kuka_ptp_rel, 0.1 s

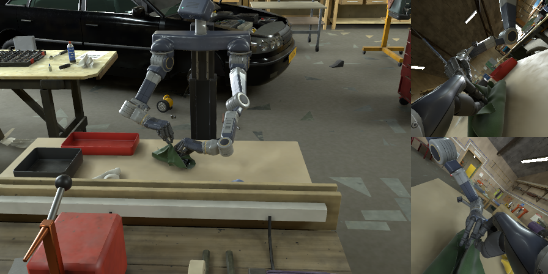R joints 31 49 -38 67 86 -81 -66, 579 -115 938, 12 41 -91, 24 87 42, 0, tips 15 41 123, 16 55 124, 7 45 63, -11 43 56, -22 42 51. L joints -5 64 -48 4 131 -86 -121, 586 -79 871, 0 -72 -69, 21 67 -71, 0, tips 13 -41 125, 25 -46 124, 6 -52 126, -10 -43 56, -22 -42 51. Torso joints 562. Base. Camera 2239 151 1744, -90 -5 -43, -6 100 -1

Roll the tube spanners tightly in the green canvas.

R: PTP_REL {A1 0.74, A2 -1.40, A3 -0.33, A4 2.21, A5 -1.05, A6 0.63, A7 0.34}
